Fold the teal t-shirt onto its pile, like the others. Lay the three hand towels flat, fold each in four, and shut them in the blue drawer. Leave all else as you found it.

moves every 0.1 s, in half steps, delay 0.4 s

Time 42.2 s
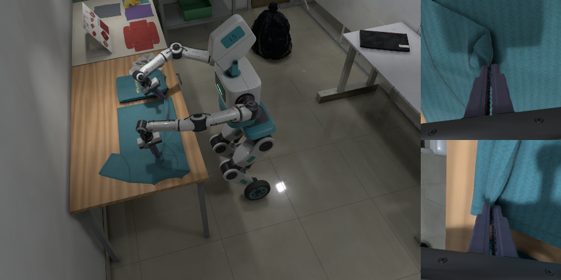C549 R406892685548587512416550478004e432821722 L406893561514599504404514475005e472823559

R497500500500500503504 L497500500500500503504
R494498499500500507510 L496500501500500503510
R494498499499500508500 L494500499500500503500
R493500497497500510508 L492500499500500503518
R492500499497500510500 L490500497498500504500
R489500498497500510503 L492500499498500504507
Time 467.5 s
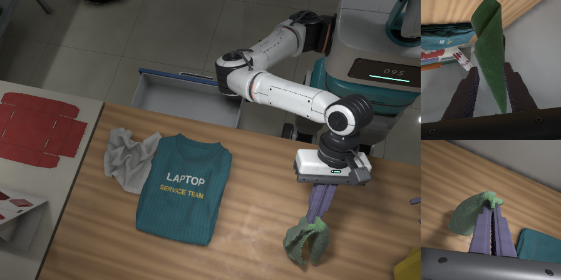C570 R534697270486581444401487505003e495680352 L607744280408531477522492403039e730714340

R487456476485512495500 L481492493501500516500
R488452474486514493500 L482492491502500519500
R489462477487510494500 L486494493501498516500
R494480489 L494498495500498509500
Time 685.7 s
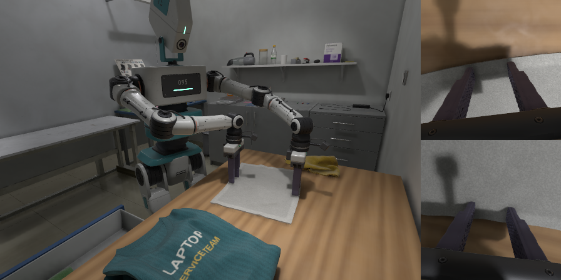C518 R526623482500600500457500410051e461548445 L585623454500600500457500410053e562537523

L500502500500500500508
L500502500e500494498
hold
L500502500500500500503
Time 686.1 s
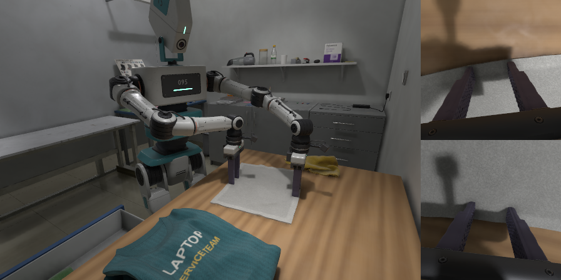C518 R526624482500600500457500410051e461548446 L586624454501600500457500410053e562538523

hold
hold
R500502500500500500493 L500502500500500500493
R500502498
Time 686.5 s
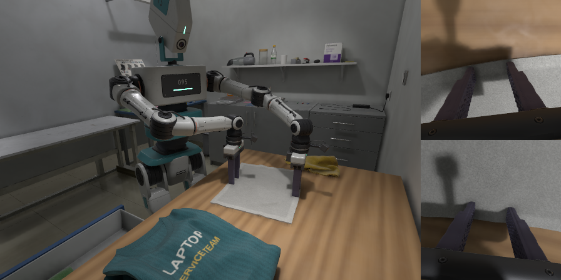C518 R526624482500600500457500410051e461548446 L586624454501600500457500410052e562537523

L500502498
R500504498500500500504 L500502498500500500504
R500504498500500500490
L500502500
R500502498500500500495 L500502500500500500494
hold
R498504498
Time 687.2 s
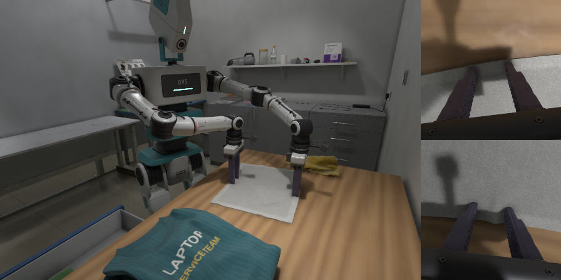C518 R526624482500600500457500410044e461548446 L586624454501600500457500410046e562537522

R498504498 L500502498
hold
hold
hold
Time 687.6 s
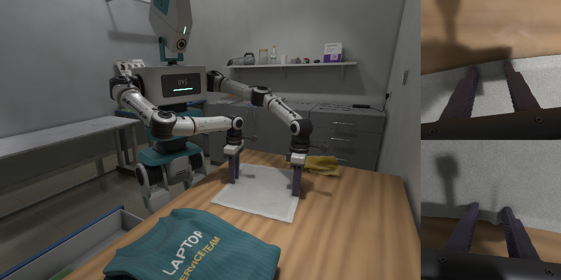C518 R526624482500600500457500410039e461548445 L586624454501600500457500410040e562537523

R498504498500500500494 L500502500500500500495
L498502498
R498504496
hold
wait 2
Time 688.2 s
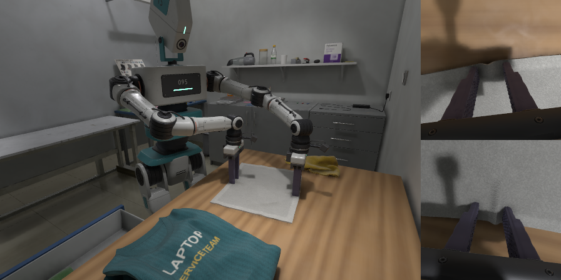C518 R526624482500600500457500410039e461548445 L586624454501600500457500410040e562537522

R498502498500500500494 L500502500500500500494
hold
L500502498
hold
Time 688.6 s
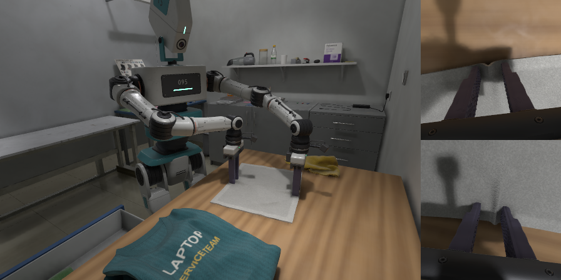C518 R526624482500600500457500410033e461548445 L585624453501600500457500410035e561537522

R498504498500500500496 L500502498500500500494
hold
hold
hold
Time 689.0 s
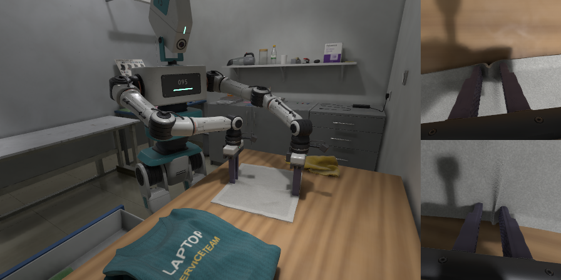C518 R526624481501600500457500410027e460548445 L585624453501600500457500410029e561537522

R498504498500500502493 L500502498500500500494
hold
R498502498
hold
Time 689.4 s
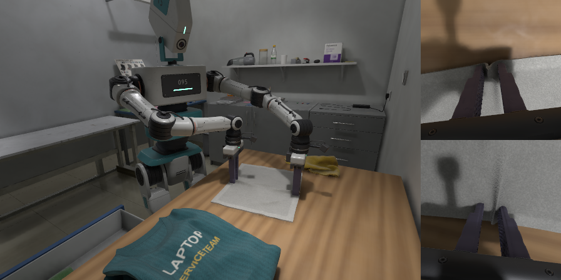C518 R526624481501600500457501410023e460548445 L585624453501600500457500410023e561537522

R500504498500500500494 L500502498500500500494
R500504498 L498502498
hold
R500502498
R498502498500500500494 L500502498500500500494
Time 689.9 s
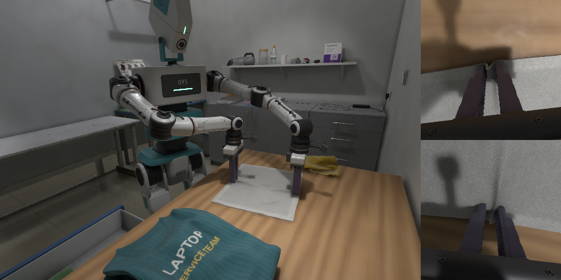C518 R526624481500600500457500410017e460548445 L585624453501600500457500410018e561537521

R498504498500500500494 L500502498500500500494
hold
hold
hold
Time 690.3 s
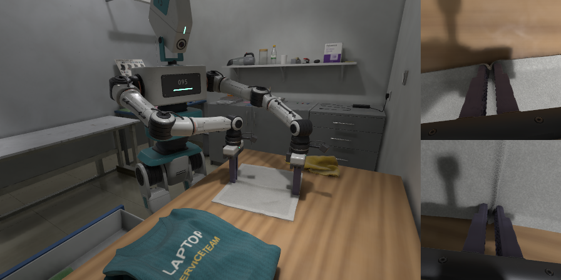C518 R526624481500600500457500410012e460548445 L585624453501600500457500410012e561537521

R500502498500500500490 L500502498500500502490
hold
hold
hold
hold
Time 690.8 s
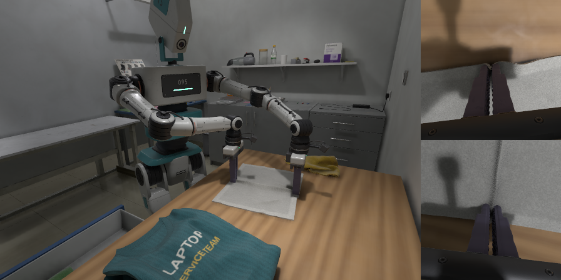C518 R526624481500600500457500410004e460548444 L585624452501600500457500410006e560537521

hold
hold
hold
hold
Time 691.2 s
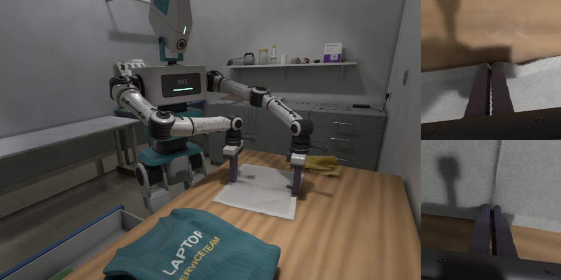C518 R526624481501600500457501410004e460548444 L585624452500600500457500410005e560537520

R500488500498500500500 L502488500500500502500
R502472500494500499500 L502472502500500504500
R504460500494500497500 L504460502500500504500
R502456500494500497500 L504454500499500506500
R500454498 L502452498499500506500
R500450498494500499500 L500450498499500506500
R500444498492500499500 L500444498497502508500
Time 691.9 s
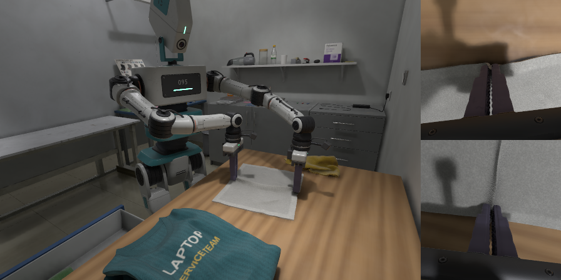C518 R526620481501600498457499410004e460547444 L585620452498600500457499410004e561536521

R500438498490500497500 L500438496497502510500
R498432496488500497500 L498432496497500512500
R497428494488500499500 L497428494495500511500
R497430494488500499500 L499430494495500511500
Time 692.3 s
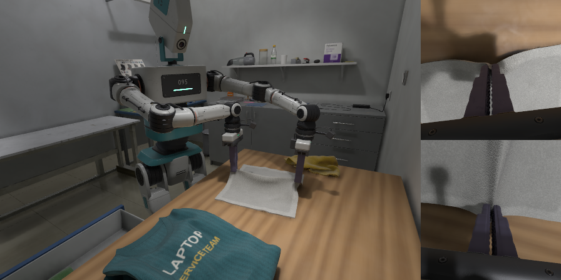C518 R526609480503600494457496410004e461542443 L586609452494600499457496410004e563531522

R497434492488500499500e510452501 L497434494495498511500e499466494
R494438485490496501500e504436497 L493438491493494507500
R488440478492490503500 L493440489492488503500
R484440468492488503500e482432484 L491442489491486505500
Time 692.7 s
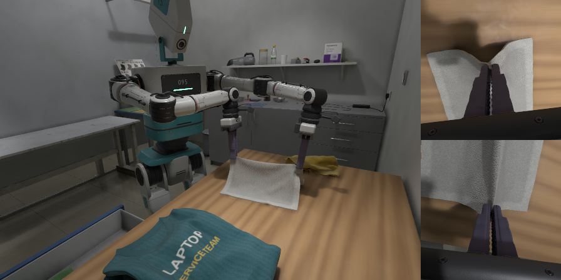C518 R526594479506599486457490410004e463533442 L586594451486599495457490410004e564525523

R479442459491488505500e478434483 L490442487491486505500
R476448451491488505500e470434482 L488448484492486503500
R474456449492486503500e466444482 L488454484492486503500
R476466449492486503500 L486466484491486505500
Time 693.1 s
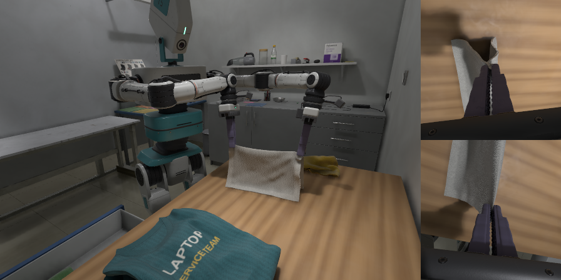C518 R524580476506598479461483409004e464521441 L584580449482598489463483409004e566519524

R476478451489488505500 L486478482490486503500
R478490451489488505500 L488490482490486501500
R479496453490488503500 L490496483490484501500
R479498453490488503500 L488500482488484499500
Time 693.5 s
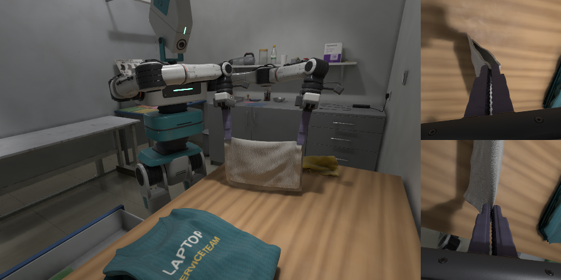C518 R519569465507596473471476407004e457507436 L581569446481596481474476407004e568514528

R482500451490488503500 L486502482488486499500
R482502451488486503500 L486502482490486499500
R482504449488486501500 L486504480490486499500
R482504449490488501500 L484506480488486499500
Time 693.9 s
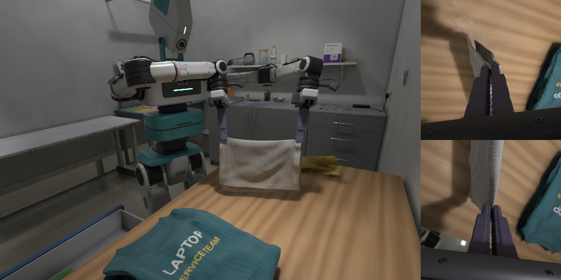C518 R513567453507594466481468407004e448504431 L578567441484594470485468406004e571514534

R483506454492488503500 L486506482488486499500e508498513
R491504473 L491504489
R497502490
R500500500498500500500
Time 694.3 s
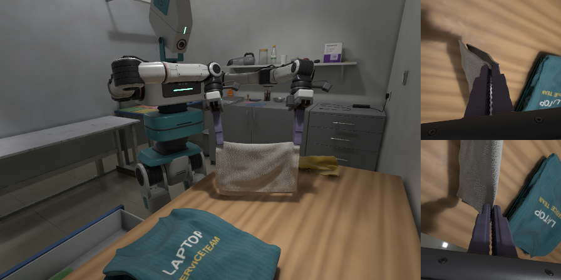C518 R510568443510591460490461409004e443504428 L575568438488592463494462408004e573516536

hold
L500500500500498500500
hold
hold
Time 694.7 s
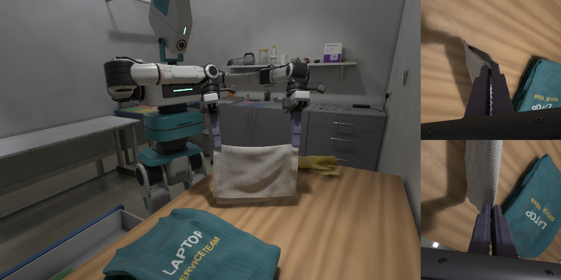C518 R508568438511590458494458409004e438505426 L574568436490590458498458409004e574515538

R500500500
hold
hold
hold
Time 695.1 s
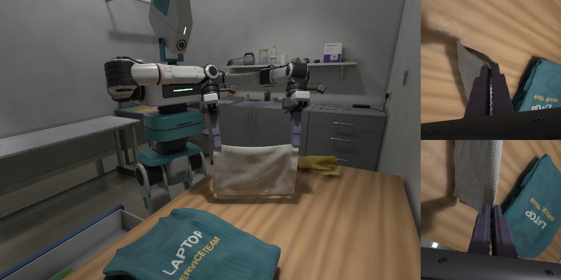C518 R508569438511590457494458410004e438505426 L574569436491590459498458409004e574515538

hold
R498500498 L498500498 B500500501
R496500498 B500500503
R496500498 L497500496500502500500 B500500506
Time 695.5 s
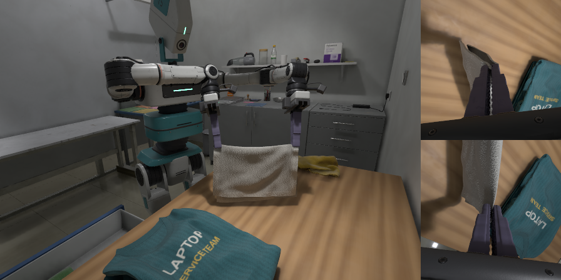C518 R508569438511590457494458410004e438505426 L574568436491590459498458409004e574515538

R494500497500502500500 L495500493 B500500509
R493500495 L491500491500502500500 B500500511
R489500495500502500500 L490500487498502500500 B500500513
R485500492500504500500 L486500482498504500500 B500500515
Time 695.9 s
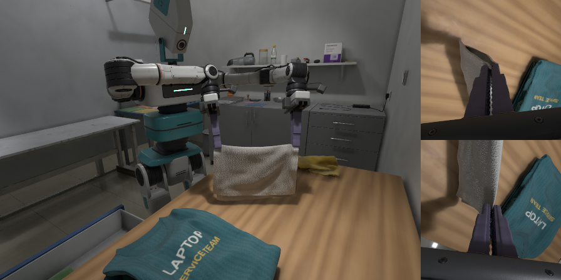C518 R508569438511590457494458410004e438505426 L574569436491591459499458409004e574515539

R483498490500504500500 L482500480500504500500 B500500517
R479498489500506500500 L479500475500504500500 B500500518
R477500487500506500500 L477500473500506500500 B500500520
R475500487500506502500 L475500471500506500500 B500500521
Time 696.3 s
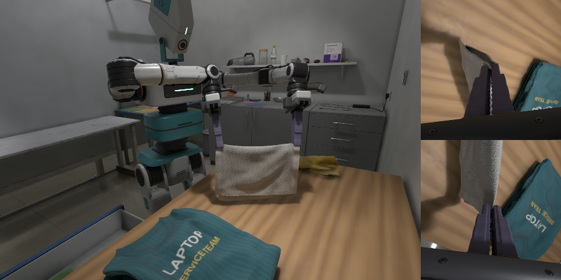C518 R510569439512590458496458409004e440505425 L576569438492590458500458409004e573516540

R474500485498508502500 L474500469500508500500 B500500522
R472500483498508500500 L472500464498508500500 B500500523
R470500482500508500500 L470498464498508500500 B500500523
R468500482500508500500 L468498462500508500500 B500500523
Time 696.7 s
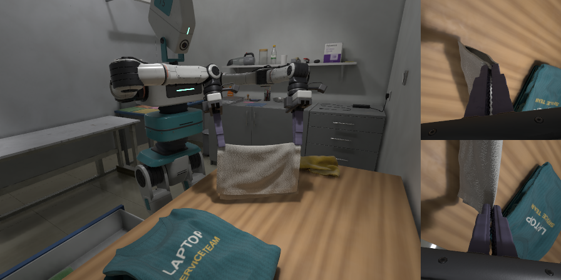C518 R512568440513590458497458409004e443505423 L577569440492591458501458409004e570516542

R468500482500508502500 L468500462500508500500 B500500523
R468500480500508502500 L468500462500508500500 B500500523
R470500482500508500500 L470500462498508498500e475492459 B500500522
R468500482500508500500e469496488 L469498460498508498500e475492459 B500500520
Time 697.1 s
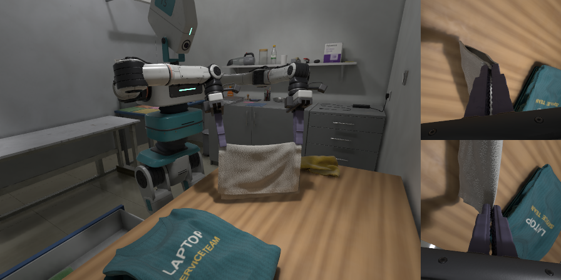C518 R513568441513590458497458409004e447505421 L578568441492590458502458409004e566516542

R468498482500508500500 L470498462500506500500e473496460 B500500519
R472498483500508500500 L470500464500506500500 B500500518
R474504485500508502500 L474504469500506500500 B500500517
R476500485500506502500 L478498469498506500500 B500500515
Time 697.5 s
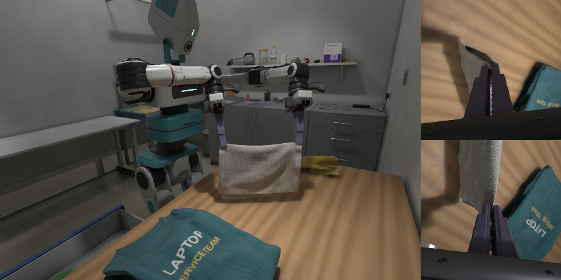C518 R513569441513590458498458409004e450507418 L579569442493590458502458409004e561516541

R477498487498506500500 L477498471498506500500 B500500512
R479498487498506500500 L479500475500506500500 B500500510
R481500488500504500500 L481500478500504500500 B500500508
R485500490500504500500 L486498482500504500500 B500500505
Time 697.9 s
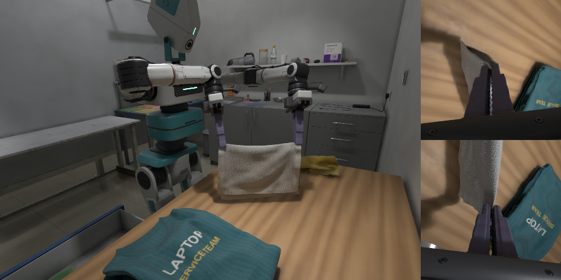C518 R512569441512590458498458409004e451506416 L578569441493591458502458409004e555515538

R489500495 L490498485 B500500502
R491500495500502502500 L491500489500502500500
R493500495 L493500491
R496500498500502500500 L497500494
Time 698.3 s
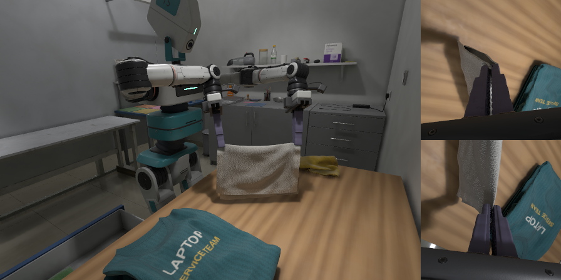C518 R511569440512590458496458409004e451506414 L577569439492590458501458409004e549515535

R498498500 L498500496
hold
R500500500
hold
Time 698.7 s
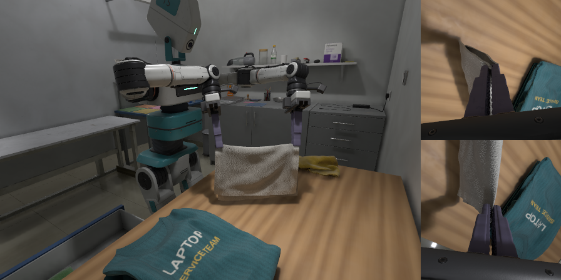C518 R509569439511590457495458410004e450506414 L575568437491591458499458409004e545515531

hold
L500500500
hold
hold
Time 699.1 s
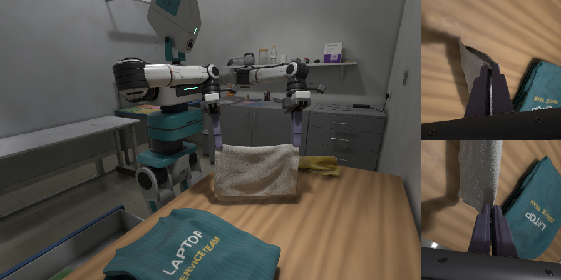C518 R509568439511590457495458410004e449506414 L575569437491591458499458409004e544515531

hold
hold
hold
hold
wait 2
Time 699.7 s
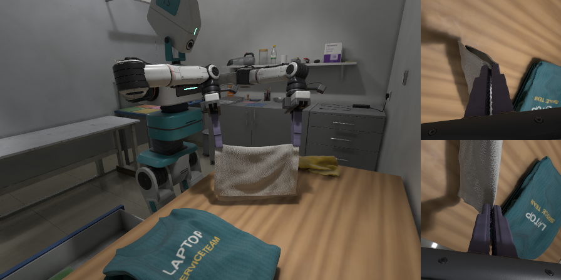C518 R509569439511590457495458410004e449506414 L575569437491591458500458409004e545515531

hold
hold
hold
hold
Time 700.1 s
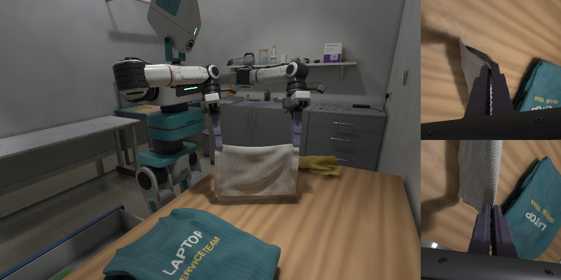C518 R509569439511590457495458410004e449506414 L575569437491591458500458409004e545515531

R490516513500502500500e504492502 L491516505500502498500
R481532526500506500500e511488505 L482532512498506496500
R480538532500508500500e519498506 L482540516498508498500
R486536537502506500500 L483536520498508498500
R491536543502504500500 L488534529500504498500
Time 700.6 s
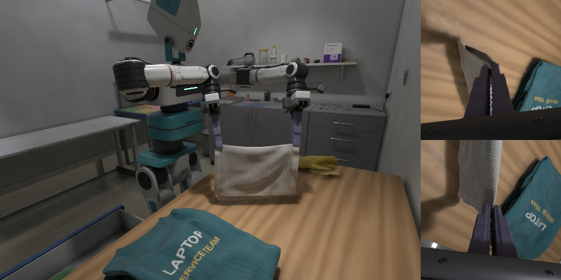C518 R509569439511590457494458410004e449506414 L575569437492591458499458409004e545515531

R498534550504502500500 L495532544504502500500
R505532557504500500500 L503532555506500501500
R507532559506498499500 L509532561
R507536557506500499500 L509538561504500500500
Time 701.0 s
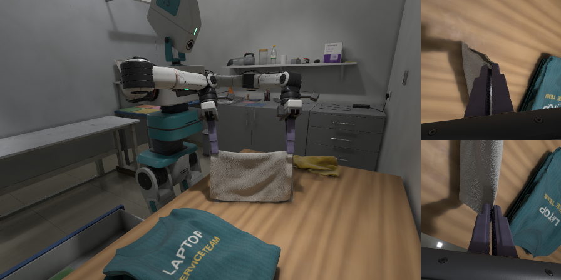C518 R505577446509590458490458410004e454506415 L571577441492591458493458410004e553520540

R505542555506500499500 L505542557506502501500
R505548555 L504548553506502501500e517512542
R506550553504500498500 L506550553506500501500
R504550553506500499500 L506550553
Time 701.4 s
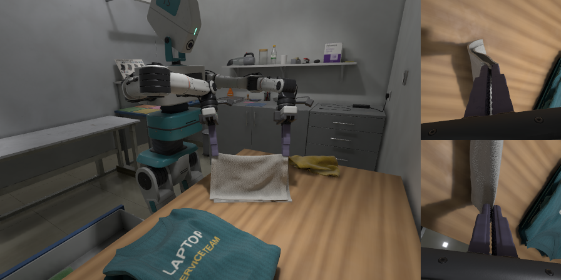C518 R506585460509592461490462408004e467511420 L572585455492592461494461408004e562525555

R504550551 L504550551504500498500
R506548551504498500500 L504548551506500499500
R504546551504498500500 L504546551
R504546549504500498500 L504546549504502500500
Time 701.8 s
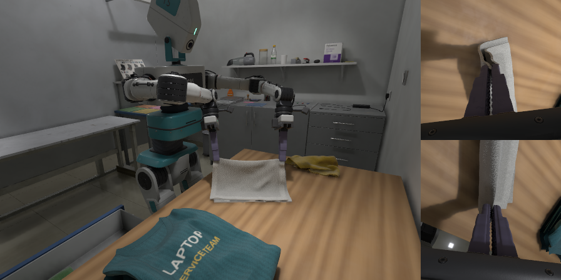C518 R507596472510593464489465407004e477518427 L573596466492593465493464407004e566528564

R504544549504500498500e528528534 L504546549504502500500
R504540547504500498500 L504540547504500500500
R505534545504500498500 L505536545504500498500
R503530541504498500500 L503530541504500498500
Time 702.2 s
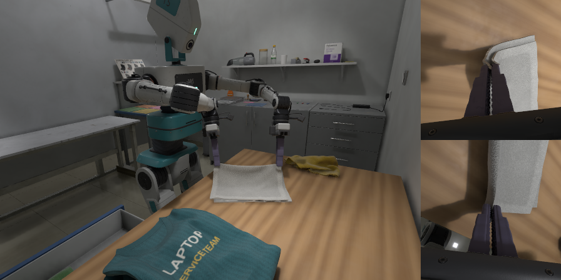C518 R508606482510593466490467406004e483524433 L574605476492594467493467406004e567532571

R503526539504498498500 L503526539504500500500
R504524537506500499500 L504522537504500500500e501502524
R502520534 L502520534504500500500e501496522
R502516532504500500500 L504516533504500498500
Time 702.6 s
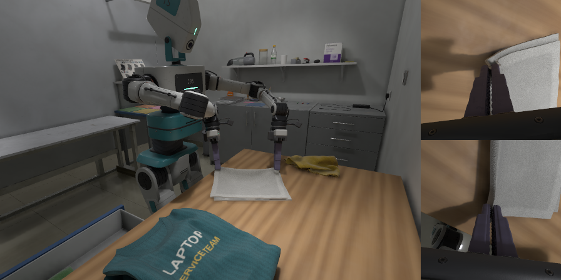C518 R509614492510594468490469406004e489531441 L574614486493595470492469405004e568535579

R503512529504500498500 L503512529
R502506516 L502508518502500500500
R501502506
R500500500 L500500500502500500500
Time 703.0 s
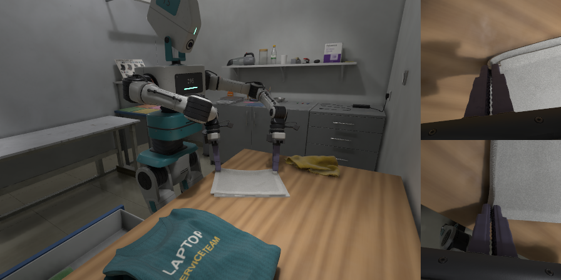C518 R510619500510595470490471405004e492536447 L575619494492596472493471404004e568536584

hold
hold
hold
R501500506500500500510 L500500504500500500510
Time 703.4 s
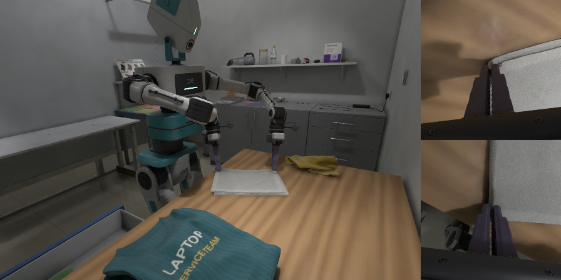C518 R510620503511595472490473404004e493537450 L575620497493596473492472404004e568536587

R501500510500500500522 L501498508500500500522
R501498510 L501498508
R499498506500500500536 L501498506500500500536
R500496502 L500496504
R500492500500500500505 L500490502500500500507
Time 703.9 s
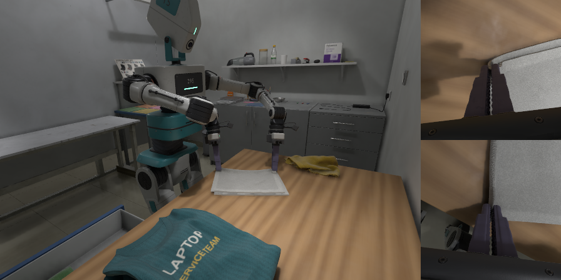C518 R510620503511595472490473404004e493537450 L575620498493596473492472404004e568536587

R505472495 L500472500
R508450487500500500505 L500450498500500500505
R511438479 L500436496
R511436473502502500500 L498438496500498500500
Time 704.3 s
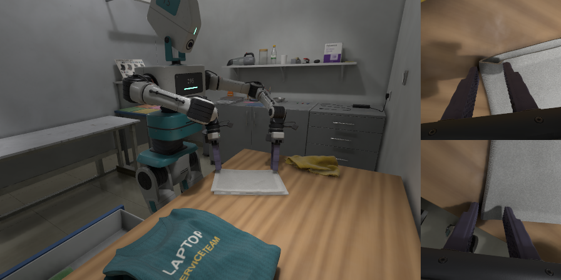C518 R510619505511595471490473404045e494537451 L575619499493596473492472404045e568536589

R508452471506512499500 L494454497502488502500
R504472470511522495500 L490472497503476506500
R502482468513528493500 L484482498505470507500e502482498
R498484464513528493500 L478484499505470507500
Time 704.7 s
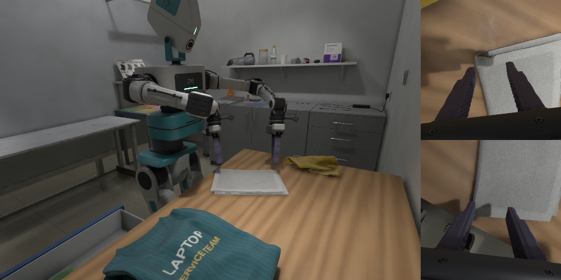C518 R512607500511595472489473404050e492530446 L575607498493596473493472404050e569531590

R497486461513528493500 L470484500503470506500
R495486461513528493500 L466486502503470504500
R493490459513528493500 L461488503503470504500
R493490457513528493500 L459488505503470506500
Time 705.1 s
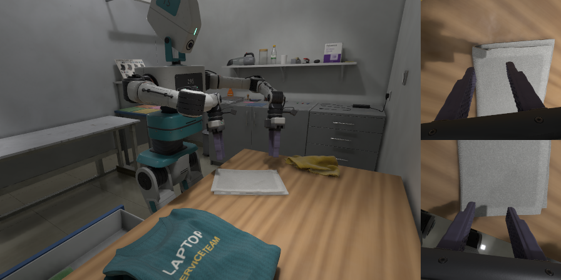C518 R513602494510597478473482406050e487529438 L573602498494596474511475404050e570528590

R493492457513528493500 L457490505505470507500
R493492461513528493500e439492458 L455492505505470507500
R495494461513528493500e438492462 L451494504503470506500
R496494463513526493500e439500469 L451496504503468506500
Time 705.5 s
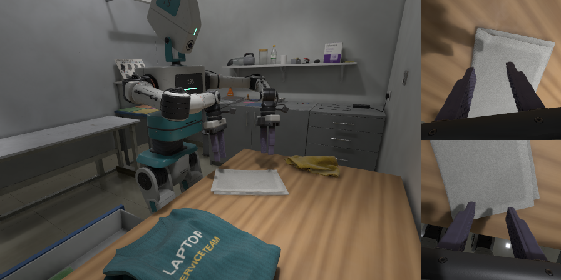C518 R511599485512598486453493412050e476529427 L565599499497597475534478409050e570526590

R496496467513526493500 L455498503505468507500
R497498471515528496500 L457498503503470506500
R497500475514528500500 L457500503502472504500
R499502478512528503500 L458502501500472504503
